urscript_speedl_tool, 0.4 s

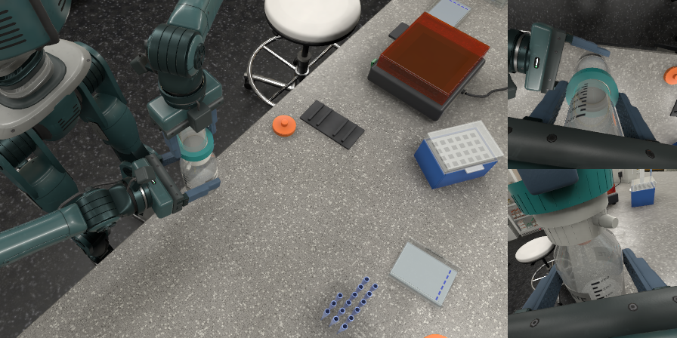R -88 743 431, 80 23 55, 57 0 -82, 79. L -94 638 429, 1 100 0, 75 -1 66, 66. Base. Camera 1743, 2 87 50, 100 -2 0

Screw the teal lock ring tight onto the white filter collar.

speedl(in_tool([0.001, -0.001, 0.000, -0.01, -0.01, -0.01]), a=5) # right
rq_move(50) # right
speedl(in_tool([0.000, 0.000, 0.000, 0.00, 0.00, 0.00]), a=5) # left
rq_move(123) # left
set_base([0.000, 0.000, 0.000])
